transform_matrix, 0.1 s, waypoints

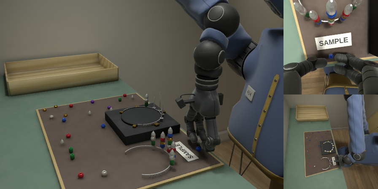R 435 170 811, -1 0 -100, 1 -100 0, 17, tips 0 -20 159, 15 19 160, -15 19 160. Base. Camera 767 856 1262, -20 -91 -37, -98 22 0
matrix: 1.000 0.013 -0.006 0.435 0.013 -1.000 0.002 0.170 -0.006 -0.002 -1.000 0.811; gripper: 0.017; thumb: 0.000 -0.020 0.159; index: 0.015 0.019 0.160; middle: -0.015 0.019 0.160
base: 0.000 0.000 0.000

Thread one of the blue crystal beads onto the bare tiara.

matrix: 0.991 0.130 -0.008 0.435 0.130 -0.991 0.003 0.170 -0.007 -0.004 -1.000 0.805; gripper: 0.016; index: 0.015 0.019 0.161
base: 0.000 -0.001 0.000
